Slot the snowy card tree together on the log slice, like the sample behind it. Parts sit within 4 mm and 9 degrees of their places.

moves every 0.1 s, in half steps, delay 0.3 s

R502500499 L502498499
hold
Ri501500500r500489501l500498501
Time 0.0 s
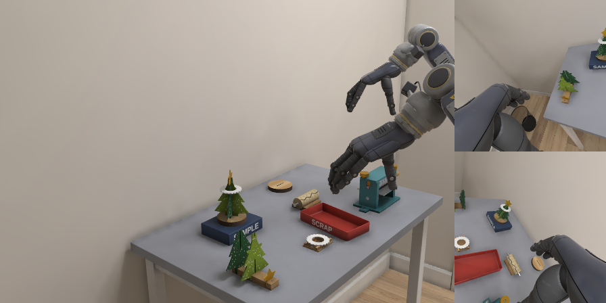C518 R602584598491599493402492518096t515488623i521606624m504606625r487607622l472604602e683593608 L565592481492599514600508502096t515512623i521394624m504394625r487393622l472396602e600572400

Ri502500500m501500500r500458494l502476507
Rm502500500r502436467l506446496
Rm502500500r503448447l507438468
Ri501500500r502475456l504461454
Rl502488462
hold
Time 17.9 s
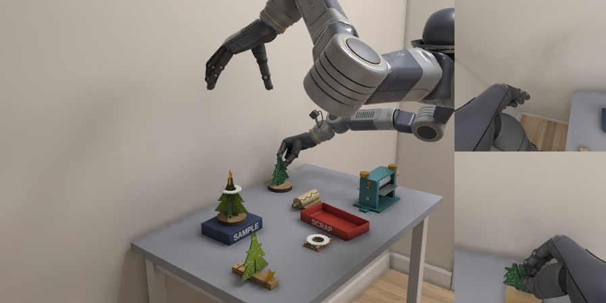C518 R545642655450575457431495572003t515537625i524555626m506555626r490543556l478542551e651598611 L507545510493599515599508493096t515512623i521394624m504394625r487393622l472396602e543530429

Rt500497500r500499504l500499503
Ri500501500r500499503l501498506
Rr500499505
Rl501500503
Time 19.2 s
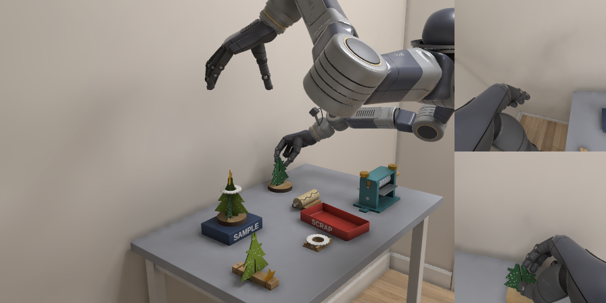C518 R545637654450575457431495572030t515525625i524569626m506570626r490540566l479539560e653598612 L507546510493599515599508493096t515512623i521394624m504394625r487393622l472396602e543530429

R514480393499498498500
R510482393
R503488393
R499494393
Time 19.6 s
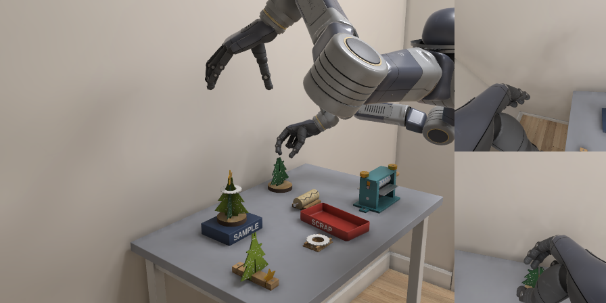C518 R547627639450576457431495572037t515521625i524573626m506573626r490540566l479539560e661604605 L507545510493599515599508493096t515512623i521394624m504394625r487393622l472396602e543530429

R491500394497498499500
R484504394e493516460
R481508396e491512465
R477510397500498500500
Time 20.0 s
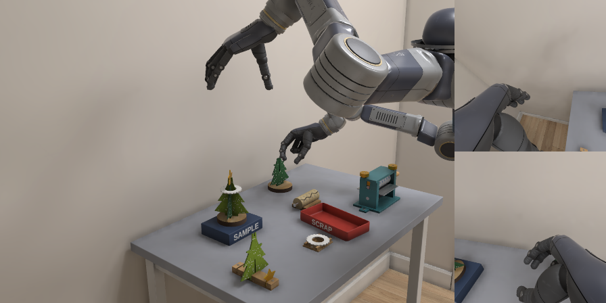C518 R547625615451576457431496572037t515521625i524573626m506573626r490540566l479539560e661611592 L507545510493599515599508493096t515512623i521394624m504394625r487393622l472396602e543530429

R477512397
R477512397
R475512398499500498500
R475512398
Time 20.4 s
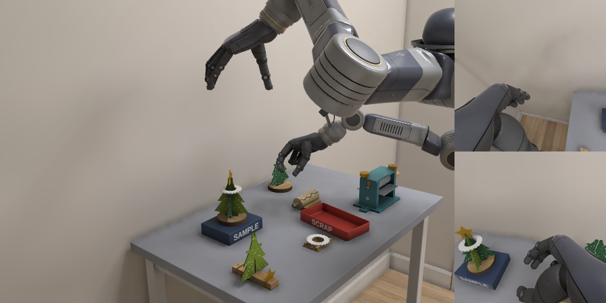C518 R541628589452576456430497571037t515521625i524573626m506573626r490540566l479539560e659613583 L507546510493599515599508493096t515512623i521394624m504394625r487393622l472396602e543530429

R476512400
R476510400500498500500e456492515
R476510400e445488519
R477512397497500499500
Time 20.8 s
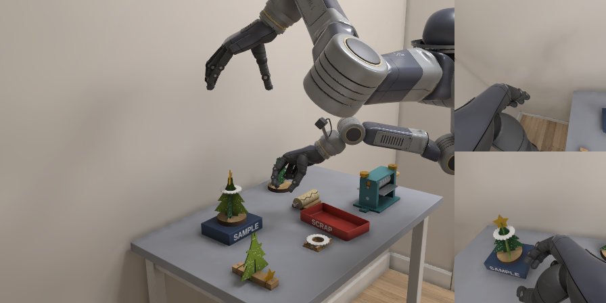C518 R535630569453576456430498571037t515521625i524573626m506573626r490540566l479539560e653614582 L507546510493599515599508493096t515512623i521394624m504394625r487393622l472396602e543530429

R477512397497500499500
R477510397
R476510402500498500500
R480510411
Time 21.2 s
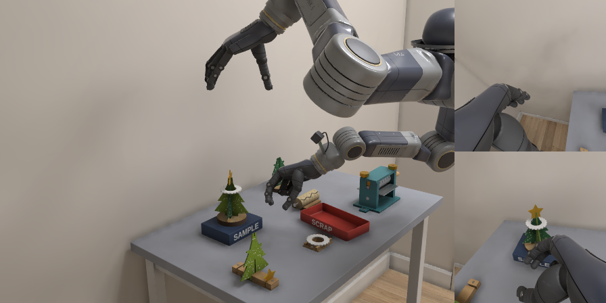C518 R529633547454577455429499570037t515521625i524573626m506573626r490540566l479539560e640611584 L507546510493599515599508493096t515512623i521394624m504394625r487393622l472396602e543530429

R486506432e446480483
R493502455
R498500479
hold
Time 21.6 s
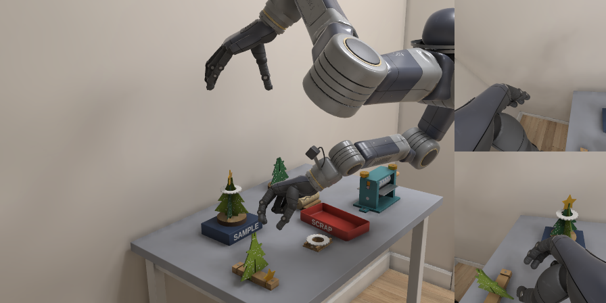C518 R523636526455577455428499570037t515521625i524573626m506573626r490540566l479539560e626607580 L507546510493599515599508493096t515512623i521394624m504394625r487393622l472396602e543530429

R503498501
hold
R502500499t500507500i500494500m500495500
R495510493499500498500t500508500i500493500m500494500
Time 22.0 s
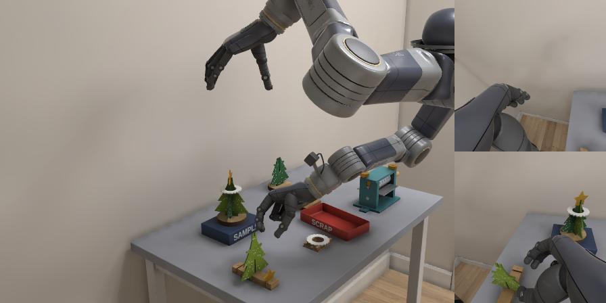C518 R522636522455577455428499570037t515521625i524573626m506573626r490540566l479539560e624606579 L507545510493599515599508493096t515512623i521394624m504394625r487393622l472396602e543530429

R489520487i500493500m500494500
R484530482t500506499i500493499m500494499
R481534479498498501500t500505499i500493499m500494499
R482532481t500505500i500494500m500494500
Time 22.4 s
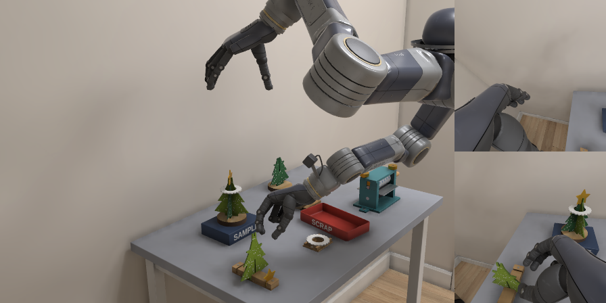C518 R521638521455577454429500570024t515528625i524566626m506567626r490540566l479539560e622605577 L507546510493599515599508493096t515512623i521394624m504394625r487393622l472396602e543530429

R489524487i500495500m500495500
R495512493t500503500i500495500m500495500
Rt500505500i500494500m500495500
Rt500505500i500495500m500495500
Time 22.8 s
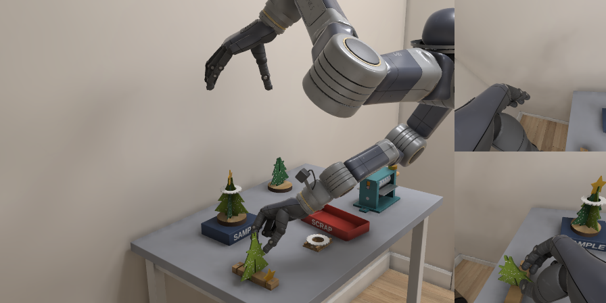C518 R517646517456577453428500569012t515533625i524559626m506560625r490540566l479539560e618603574 L507546510493599515599508493096t515512623i521394624m504394625r487393622l472396602e543530429

Rt500505500i499495500m500495500
Rt500505500m500495500
Rt500503499i499498499m500499499
Rt500508497i499496498m500498498r500500498l500500498
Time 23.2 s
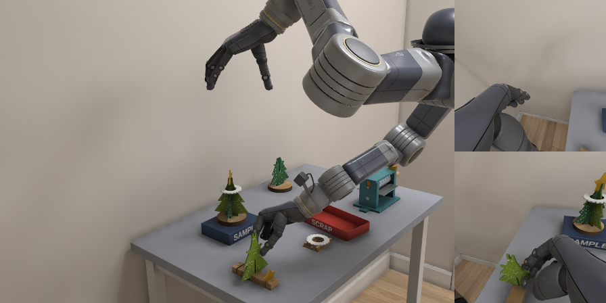C518 R516646516455576453428500569002t515538625i524554626m506554625r490540566l479539560e618603574 L507546510493599515599508493096t515512623i521394624m504394625r487393622l472396602e543530429

Rt501512495i499495497m500497497r500500497l501500497
Ri499494498m499496498
Rt501511496i498493498m499495498r500500497l501501497
Ri498493498r500500497
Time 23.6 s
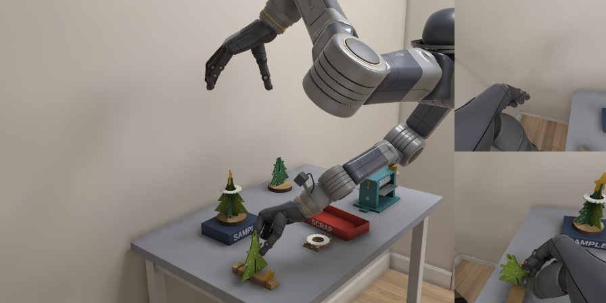C518 R516646516456576453428500569000t515539624i524553625m507554625r490540564l479539557e618603574 L507546510493599515599508493096t515512623i521394624m504394625r487393622l472396602e543530429

Rl500500498
Rr500500497l500500498
R503498503
Rr500501497l500501498
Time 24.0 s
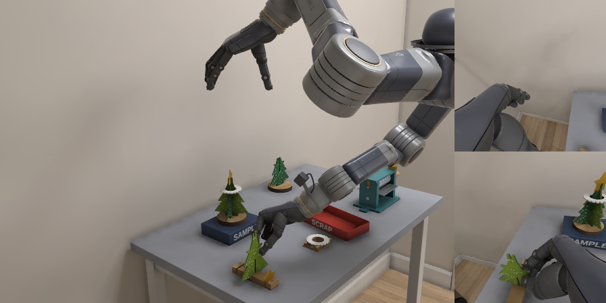C518 R516646516456576453428500569000t515539624i524553626m506553625r490540561l479540555e618603574 L507546510493599515599508493096t515512623i521394624m504394625r487393622l472396602e543530429

hold
hold
R503482501r500501498l500501498
R503464503500502500500
R510446513500506500500e499496513
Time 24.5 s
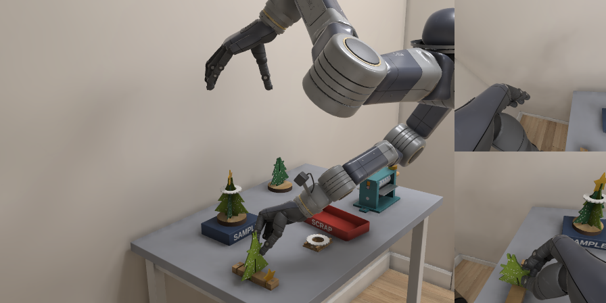C518 R516646517456576453428500569000t515539624i524552626m506553625r490541558l478541553e618603574 L507546510493599515599508493096t515512623i521394624m504394625r487393622l472396602e543530429

R522438530500510500500m500496498r500502499e507502519
R536450554500520500500e529514519
R549470575502530499500e546524514
R553480586502534499500e554526511
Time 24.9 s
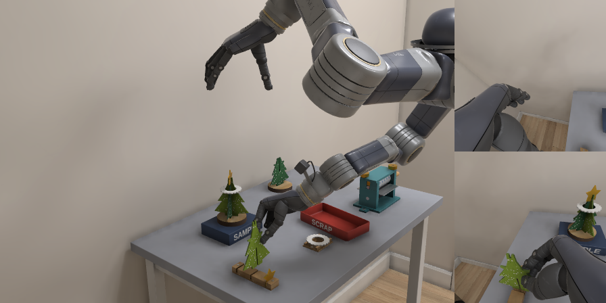C518 R519634522453577456432500574000t515539624i524552626m506553625r490542556l478542551e619603576 L507546510493599515599508493096t515512623i521394624m504394625r487393622l472396602e543530429

R554482588500534500500e554526507
R553482586500534500500e555522502
R552482587503536501500e551518497
R550482590503536501500e547516494
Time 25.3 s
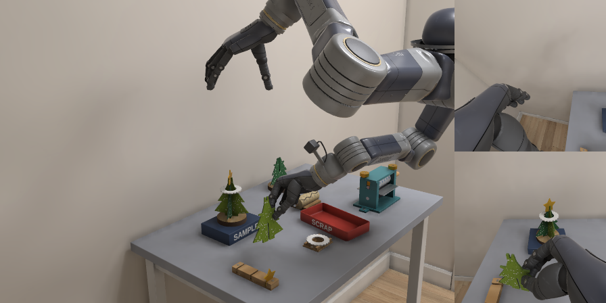C518 R529630538445577468450500587000t515539624i524552626m506553625r490543556l478542551e631609579 L507546510493599515599508493096t515512623i521394624m504394625r487393622l472396602e543530429

R549482591502536499500e543514494
R543482593502536499500e532508494
R539482594502536499500e525506497
R534482596502536499500
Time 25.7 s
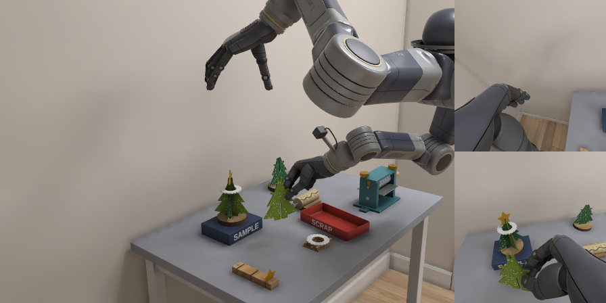C518 R539626558438577484475499597000t515539624i524552626m506553625r490543556l478542551e642613578 L507546510493599515599508493096t515512623i521394624m504394625r487393622l472396602e543530429

R527480597502536499500
R523480596503536501500
R519480598503536501500
R513482598502536499500
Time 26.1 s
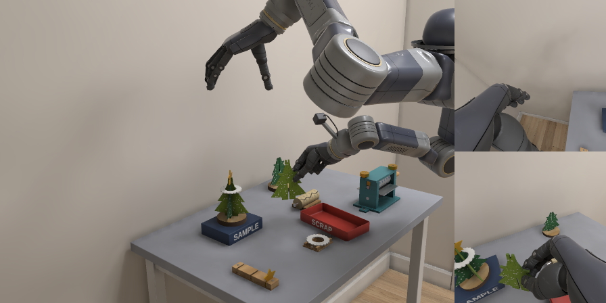C518 R547622582437578504505498600000t515539624i524552626m506553625r490543556l478542551e646614577 L507546510493599515599508493096t515512623i521394624m504394625r487393622l472396602e543530429

R507480598502536499500
R503480600502536499500
R498480600502534499500e459478538
R496482598502534499500e456474541
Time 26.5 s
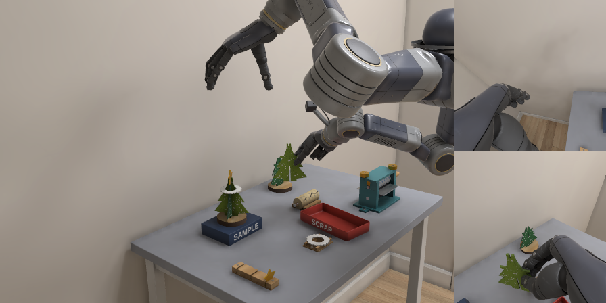C518 R549617605441577522532497595000t515539624i524552626m506553625r490543556l478542551e642612581 L507546510493599515599508493096t515512623i521394624m504394625r487393622l472396602e543530429

R496482600503534501500e454470535
R494480599501534502500
R494480599500534500500
R495490592502532499500
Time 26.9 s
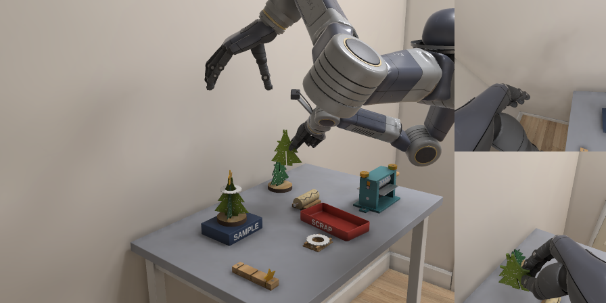C518 R548614627449577538555496583000t515539624i524552626m506553625r490543556l478542551e633607589 L507545510493599515599508493096t515512623i521394624m504394625r487393622l472396602e543530429

R495500581502528499500
R498516550503518501500
R501526519
R503522503
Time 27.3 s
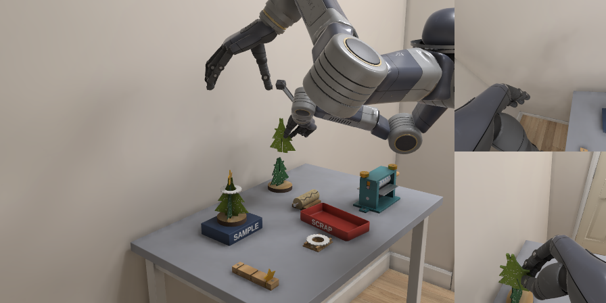C518 R547612645458577548571495570000t515539624i524552626m506553625r490543556l478542551e623599595 L507546510493599515599508493096t515512623i521394624m504394625r487393622l472396602e543530429

R504508499500500500500
hold
hold
R503500501
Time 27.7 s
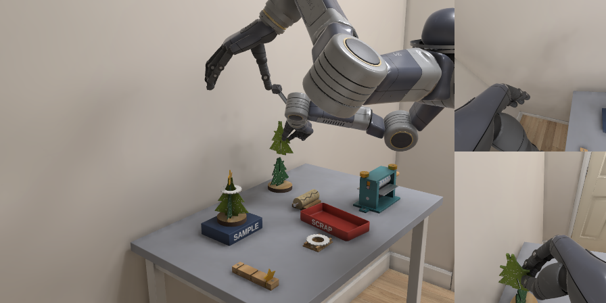C518 R547617648460577550573495568000t515539624i524552626m506553625r490543556l478542551e623599595 L507545510493599515599508493096t515512623i521394624m504394625r487393622l472396602e543530429

hold
R503500501
R501502502498502501500
R497506503
